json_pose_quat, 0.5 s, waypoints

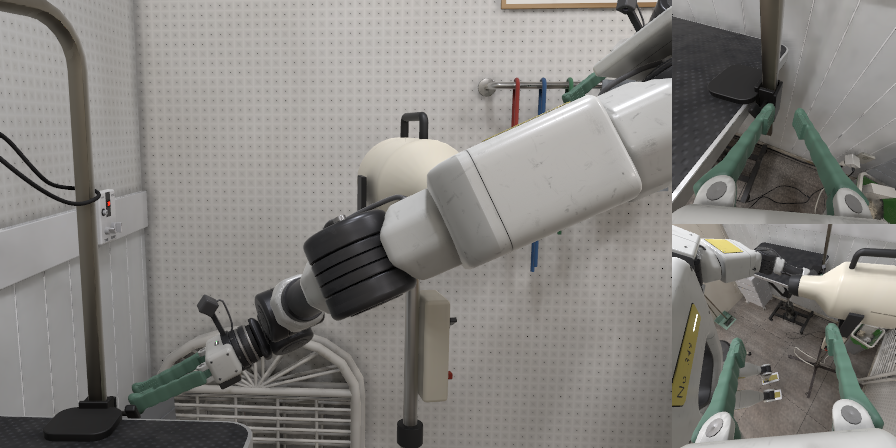R 341 -59 1364, 7 80 -60, 100 -9 0, 124. L 727 612 899, 44 80 -40, 87 -50 -3, 29. Camera -186 997 1321, 75 -65 -15, -65 -76 0
{"right": {"position": [0.341, -0.059, 1.364], "rotation": [0.302, -0.661, -0.603, -0.329], "gripper": 0.124}, "left": {"position": [0.727, 0.612, 0.899], "rotation": [0.286, -0.730, -0.411, -0.466], "gripper": 0.029}}

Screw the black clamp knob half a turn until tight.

{"right": {"position": [0.341, -0.058, 1.365], "rotation": [0.302, -0.661, -0.604, -0.329]}, "left": {"position": [0.716, 0.603, 0.915], "rotation": [0.282, -0.732, -0.411, -0.464], "gripper": 0.030}}
